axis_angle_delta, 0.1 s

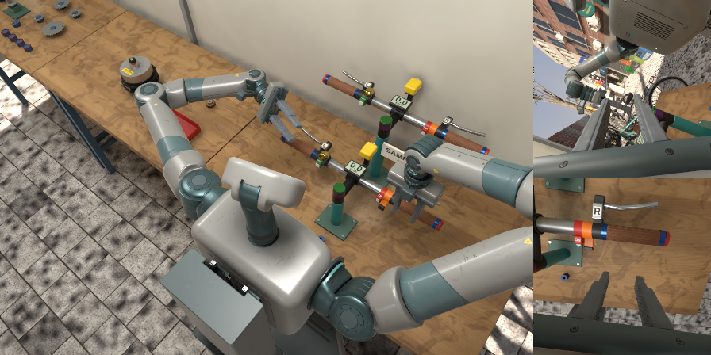R 406 -182 259, 0 -1 -100, -4 -100 1, 44. L 411 200 337, -39 -92 2, -48 18 -86, 40. Base. Camera -214 -328 1279, 39 42 -82, 64 -77 -9

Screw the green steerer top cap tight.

done
